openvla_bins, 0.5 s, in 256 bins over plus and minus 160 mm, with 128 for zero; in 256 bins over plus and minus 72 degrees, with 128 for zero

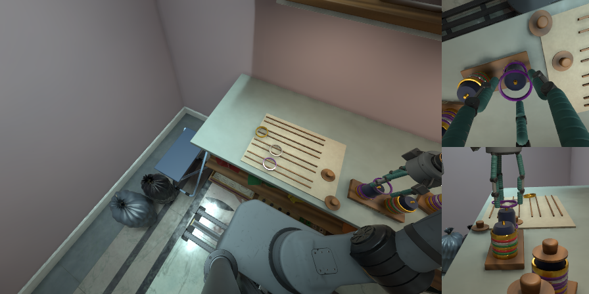R 648 151 659, 0 49 87, -100 -6 3, 67. Base. Camera 788, 0 -49 -87

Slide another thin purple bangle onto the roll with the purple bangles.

127 143 154 127 128 128 127 128 128 128
